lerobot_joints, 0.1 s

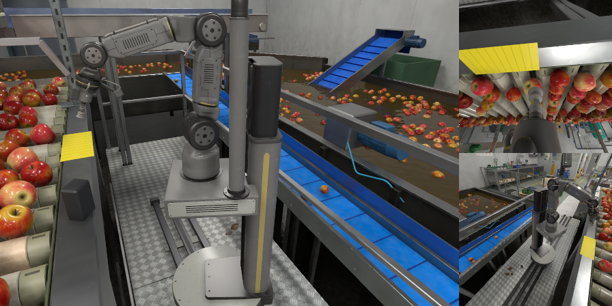R joints -19 -14 -7 120 0 52 -16, 426 79 1092, 36 11 -92, -46 88 -8, 40. Torso joints 417. Base. Camera 32 981 1395, -7 -89 -44, -100 8 0
{"j1.pos": -19.3, "j2.pos": -14.2, "j3.pos": -7.0, "j4.pos": 120.3, "j5.pos": 0.0, "j6.pos": 51.6, "j7.pos": -16.4, "grip.pos": 100, "t1.pos": 417.5, "forward.pos": 0.0, "left.pos": 0.0, "turn_left.pos": 0.0}

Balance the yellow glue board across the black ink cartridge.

{"j1.pos": -14.1, "j2.pos": -13.7, "j3.pos": -8.4, "j4.pos": 121.2, "j5.pos": -2.4, "j6.pos": 49.8, "j7.pos": -25.9, "grip.pos": 100, "t1.pos": 418.1, "forward.pos": 0.0, "left.pos": -0.1, "turn_left.pos": 0.0}
